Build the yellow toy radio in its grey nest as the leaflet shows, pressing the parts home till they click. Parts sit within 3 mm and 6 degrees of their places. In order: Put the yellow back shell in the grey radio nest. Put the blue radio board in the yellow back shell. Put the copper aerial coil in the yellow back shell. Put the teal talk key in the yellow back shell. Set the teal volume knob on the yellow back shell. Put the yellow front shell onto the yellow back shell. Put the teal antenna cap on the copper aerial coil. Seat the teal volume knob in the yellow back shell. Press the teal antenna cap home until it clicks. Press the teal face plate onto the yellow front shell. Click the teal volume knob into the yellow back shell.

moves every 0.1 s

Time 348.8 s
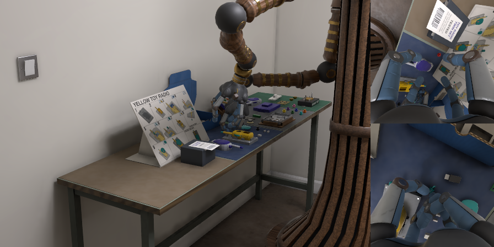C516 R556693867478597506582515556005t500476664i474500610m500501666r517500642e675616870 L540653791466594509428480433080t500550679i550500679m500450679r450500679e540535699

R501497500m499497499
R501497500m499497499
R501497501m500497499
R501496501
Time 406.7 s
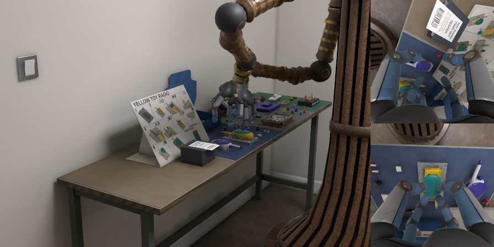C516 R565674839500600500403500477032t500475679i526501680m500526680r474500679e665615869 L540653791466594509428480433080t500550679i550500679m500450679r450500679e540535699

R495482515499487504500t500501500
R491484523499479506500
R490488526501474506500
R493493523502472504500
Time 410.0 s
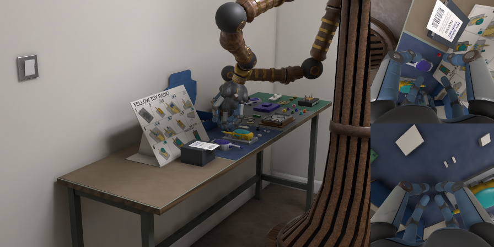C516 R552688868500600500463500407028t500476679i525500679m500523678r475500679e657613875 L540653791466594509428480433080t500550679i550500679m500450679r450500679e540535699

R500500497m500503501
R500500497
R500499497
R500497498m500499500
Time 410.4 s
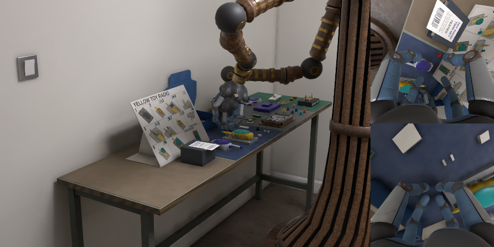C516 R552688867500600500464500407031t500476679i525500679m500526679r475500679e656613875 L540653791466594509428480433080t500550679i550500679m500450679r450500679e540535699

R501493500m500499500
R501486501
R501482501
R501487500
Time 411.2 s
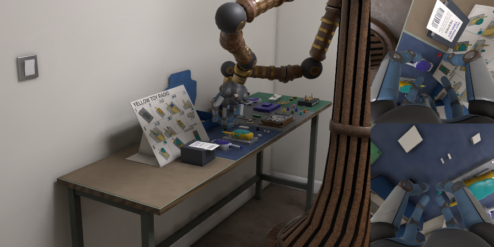C516 R552682867500600500465500406030t500476679i525500679m500525679r475500679e656613875 L540653791466594509428480433080t500550679i550500679m500450679r450500679e540535699

R498502498500488500500
R497503498500483500500
R495504498500479500500
R495505497500478500500e492498498
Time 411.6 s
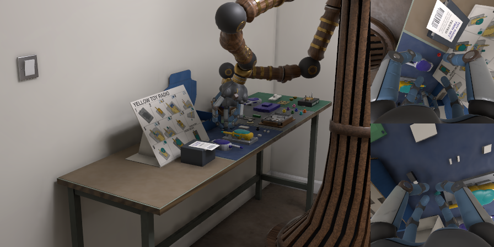C516 R549684866501600500492500400030t500476679i525500679m500525679r475500679e654612876 L540653791466594509428480433080t500550679i550500679m500450679r450500679e540535699

R496505497500478501500e493498498
R497504497500480501500
R497503498500485500500
R498503499500491500500
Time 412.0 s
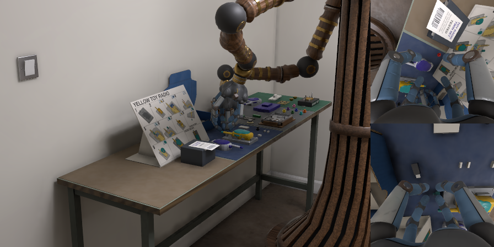C516 R547686864501600500518500402030t500476679i525500679m500525679r475500679e651611876 L540653791466594509428480433080t500550679i550500679m500450679r450500679e540535699

R500504500
R502504500
R502503500
R502502500
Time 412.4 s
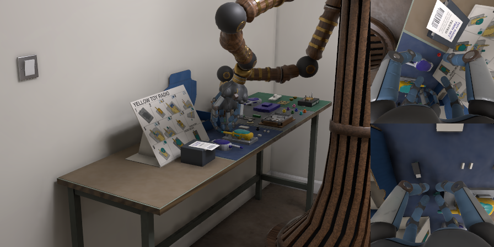C516 R547687864500600500520500402029t500476679i525500679m500524678r475500679e651611876 L540653791466594509428480433080t500550679i550500679m500450679r450500679e540535699

hold
hold
R501501500m500502501
R501501499
R501501498m499502501
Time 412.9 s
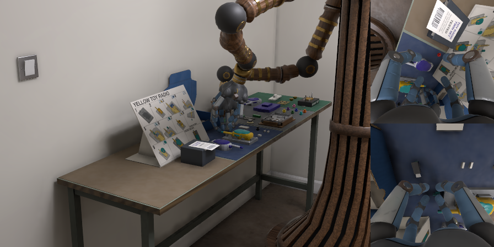C516 R547688864500600500520500402028t500476679i525500679m501523678r475500679e651611876 L540653791466594509428480433080t500550679i550500679m500450679r450500679e540535699

R501500498
R501500498m499503502
R501501498m499504502
hold
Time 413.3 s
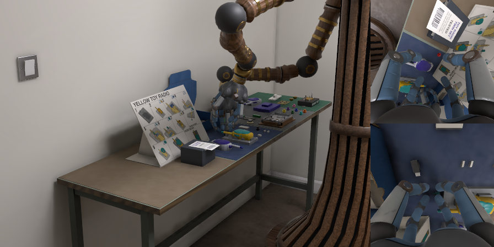C516 R547688863500600500520500402027t500476679i525500679m501522678r475500679e650611876 L540653791466594509428480433080t500550679i550500679m500450679r450500679e540535699

hold
Rm499506503
hold
Rm498506503
R501501500500504500500m498507503
R501501501500508500500
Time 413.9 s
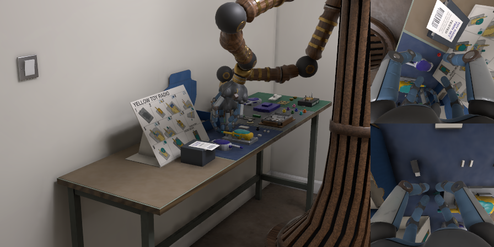C516 R547687863500600500517500402028t500476679i525500679m500523678r475500679e650611876 L540653791466594509428480433080t500550679i550500679m500450679r450500679e540535699

R502501502500510501500m499507503
R502501502500512501500
R502501503500516500500
R502502504501519500500
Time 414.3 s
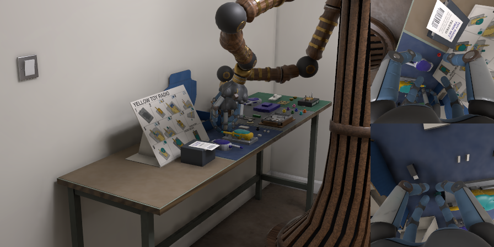C516 R547687864500600499499499400031t500476679i525500679m500526679r475500679e651611875 L540653791466594509428480433080t500550679i550500679m500450679r450500679e540535699

R503502505501521500500
R504502505500523500500
R504502505500525500500
R504502505501526500500m498503502
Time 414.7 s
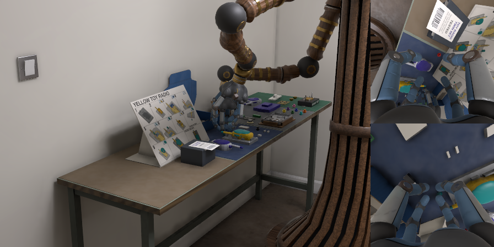C516 R548687866500600499466499406031t500476679i525500679m501526679r475500679e652611875 L540653791466594509428480433080t500550679i550500679m500450679r450500679e540535699

R505502504501526500500
R505501504500526500500
R506500504500526500500
R506499504500525500500m501499500
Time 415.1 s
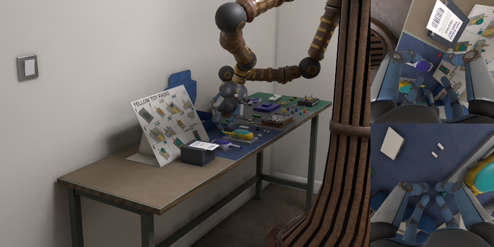C516 R549688867500600500432500426034t500476679i525500679m498529681r475500679e654612874 L540653791466594509428480433080t500550679i550500679m500450679r450500679e540535699

R507499504500525500500m502497499
R507499504500525500500m501496498
R506499504500524500500
R506499504500522500500
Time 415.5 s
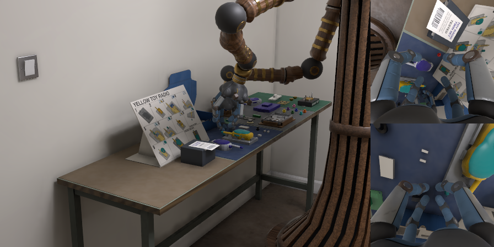C516 R552688869500600500410500457030t500476679i525500679m500525679r475500679e656613874 L540653791466594509428480433080t500550679i550500679m500450679r450500679e540535699

R506500503500519500500
R506500503500516500500
R505499502500513500500
R503499502500509500500
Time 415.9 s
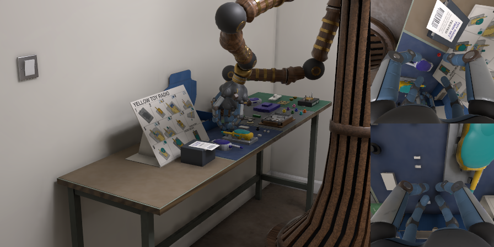C516 R554688870500600500402500481030t500476679i525500679m500525679r475500679e658613873 L540653791466594509428480433080t500550679i550500679m500450679r450500679e540535699

R502499501500505500500
hold
hold
hold
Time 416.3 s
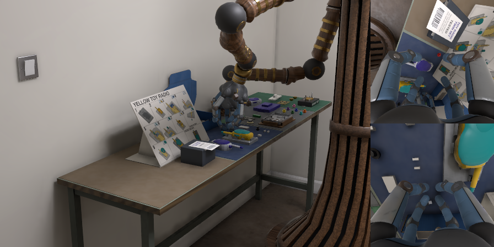C516 R554688870500600500401500486030t500476679i525500679m500525679r475500679e659613873 L540653791466594509428480433080t500550679i550500679m500450679r450500679e540535699

R501491500500498500500
R500483498500495500500
R498486495500486500500
R497494492500477500500
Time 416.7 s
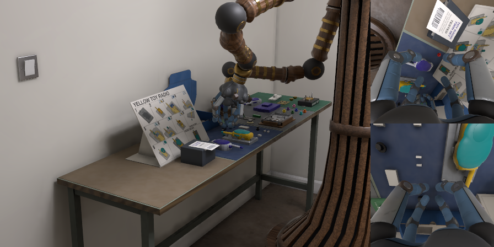C516 R553683869500600500404500471030t500476679i525500679m500525679r475500679e658613873 L540653791466594509428480433080t500550679i550500679m500450679r450500679e540535699

R496497491500474500500
R496497491500473500500
R496497491500473500500
R496497491500473500500
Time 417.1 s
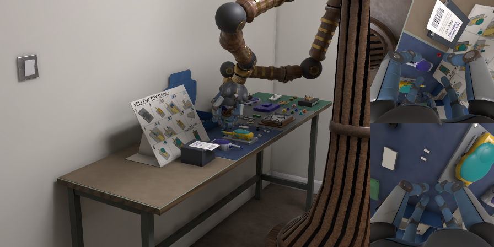C516 R551682865500600500424500435030t500476679i525500679m500525679r475500679e655612873 L540653791466594509428480433080t500550679i550500679m500450679r450500679e540535699

R496497490500473500500
R496497490500473501500
R496497490500473501500
R496497491500474500500
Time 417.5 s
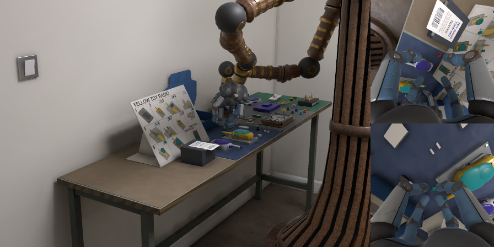C516 R548681860500600500457500410030t500476679i525500679m500525679r475500679e653612874 L540653791466594509428480433080t500550679i550500679m500450679r450500679e540535699

R497498493500479500500
R498498495500484500500
R499498497500491500500
hold
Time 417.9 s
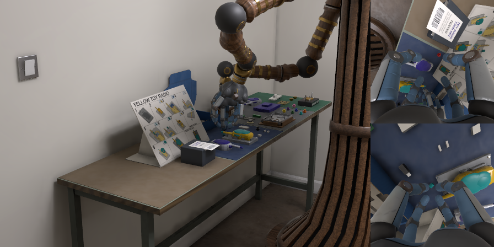C516 R547681858500600500477500403030t500476679i525500679m500525679r475500679e650611874 L540653791466594509428480433080t500550679i550500679m500450679r450500679e540535699

hold
hold
Rt500505500i509500500m500495500r495500500
Ri513500502
Ri520500506
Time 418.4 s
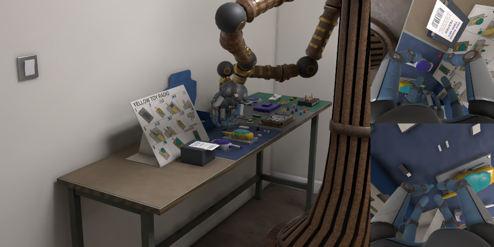C516 R547681858500600500476500403022t500480679i534500680m500521679r471500679e650611874 L540653791466594509428480433080t500550679i550500679m500450679r450500679e540535699

Ri520500506
Ri521500504
Ri521500503
Ri522500502
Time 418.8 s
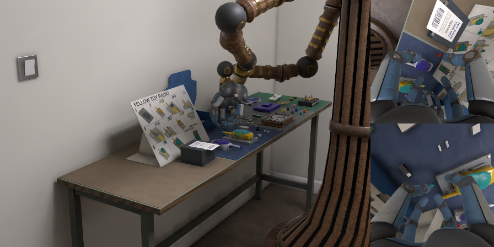C516 R547681858500600500476500403020t500481679i561500687m500520679r470500679e650611874 L540653791466594509428480433080t500550679i550500679m500450679r450500679e540535699

Ri522500500
Ri522500499
Ri522500498
Ri522500496
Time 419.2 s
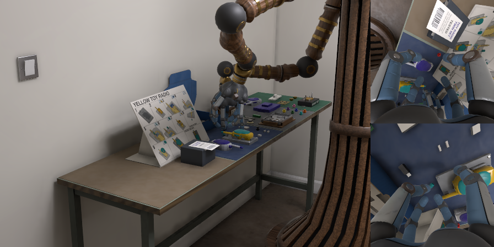C516 R547681858500600500476500403020t500481679i588500686m500520679r470500679e650611874 L540653791466594509428480433080t500550679i550500679m500450679r450500679e540535699

Ri522500495
R502500500499500500500i520500494
R502502501497500501500i517500493
R501504503495500502500i513500494
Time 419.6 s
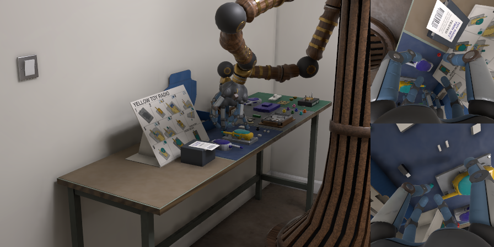C516 R547681858500600497476497403020t500481679i612500679m500520679r470500679e651611874 L540653791466594509428480433080t500550679i550500679m500450679r450500679e540535699

R501505503494500502500i513500493
R501505503494500502500i514500492
R501505502494500502500i513500492
R501504502495500501500i513500492
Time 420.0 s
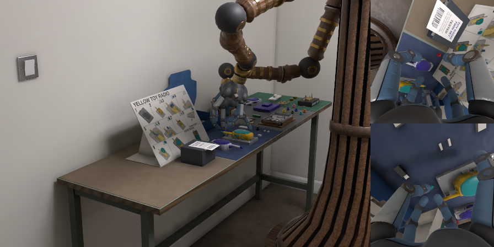C516 R547684859497599488476488404020t500481679i628500670m500520679r470500679e653612875 L540653791466594509428480433080t500550679i550500679m500450679r450500679e540535699

R501502502497501501500i512500491
Ri510500492
R502499500499500500500
hold
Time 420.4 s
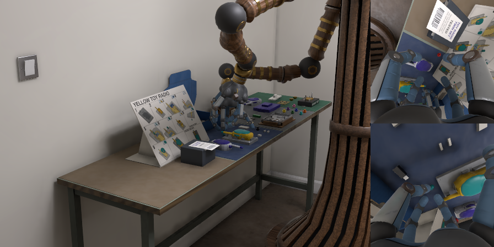C516 R547684859497599486476486404020t500481679i639500661m500520679r470500679e654612875 L540653791466594509428480433080t500550679i550500679m500450679r450500679e540535699

R501500500
hold
R501504500500499500500
R501508500
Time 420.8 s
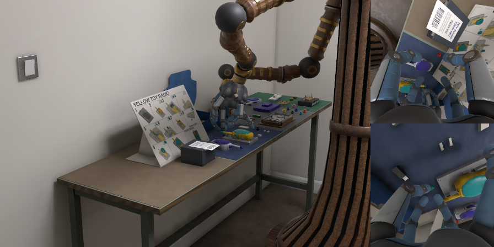C516 R547686859497599486476486404020t500481679i640500661m500520679r470500679e653612876 L540653791466594509428480433080t500550679i550500679m500450679r450500679e540535699

R502509500500499500500
R501507500
R501506500
R501505500m501500500
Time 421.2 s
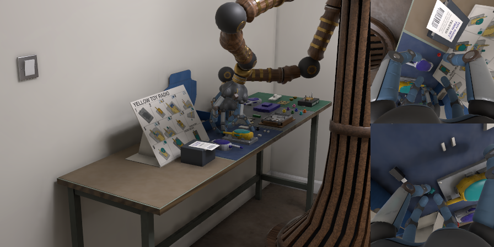C516 R547689859497599486477485404018t500481679i640500661m500518678r470500679e653612876 L540653791466594509428480433080t500550679i550500679m500450679r450500679e540535699

Rm500503501
R502502500501500500500m500506503
Rm499508504
Rm498508504
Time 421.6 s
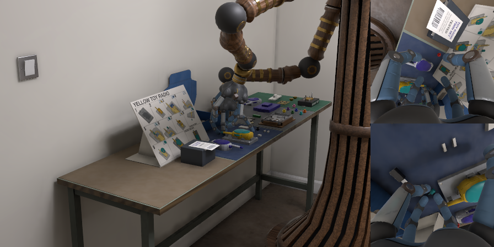C516 R547689860497599486477485404018t500481679i640500661m501518679r470500679e653612876 L540653791466594509428480433080t500550679i550500679m500450679r450500679e540535699

Rt500505500m498503502
hold
Rt500505500m499502501
Rt500505500
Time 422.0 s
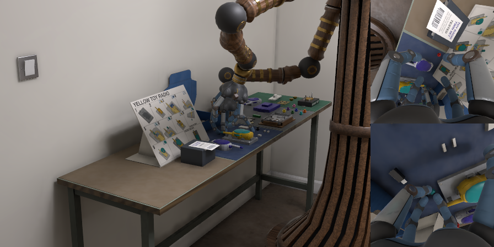C516 R547690860497599486477485404012t500486679i640500661m500517679r470500679e653612876 L540653791466594509428480433080t500550679i550500679m500450679r450500679e540535699

Rt500506499
Rt500506498
hold
hold
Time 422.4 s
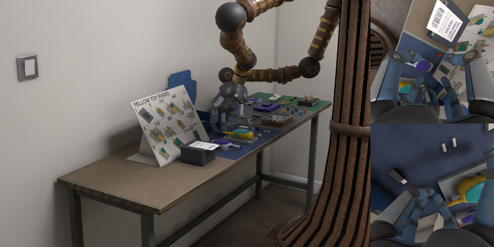C516 R547690860497599486477486404006t500492678i640500661m500517679r470500679e653612876 L540653791466594509428480433080t500550679i550500679m500450679r450500679e540535699

Rt500502499
hold
hold
R502500503
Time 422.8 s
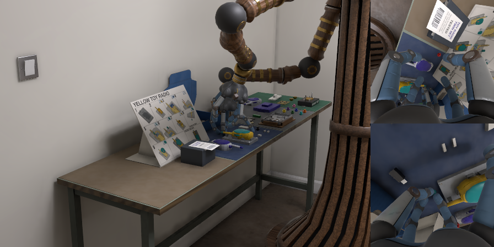C516 R547689860497599486477486404005t500493677i640500661m500517679r470500679e653612876 L540653791466594509428480433080t500550679i550500679m500450679r450500679e540535699

R503500507t500499500
R503500511t500499500m499502501
R504500513
R505500513m499500500
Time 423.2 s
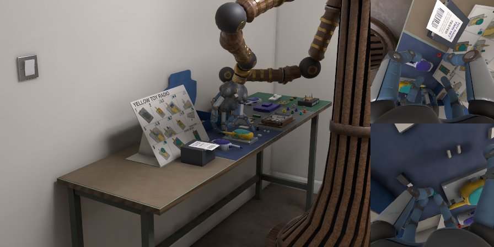C516 R548690864497599486477486404009t500492677i640500661m499521680r470500679e654612876 L540653791466594509428480433080t500550679i550500679m500450679r450500679e540535699

R504499512m499501501
R503499507
hold
R501500500m499501500
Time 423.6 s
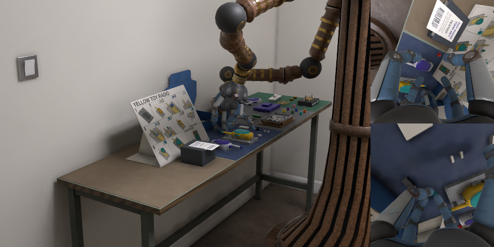C516 R549690867497599486477486404010t500492677i640500661m498522681r470500679e655612877 L540653791466594509428480433080t500550679i550500679m500450679r450500679e540535699

hold
Rm499501501
Rm499501501
Rm499501501
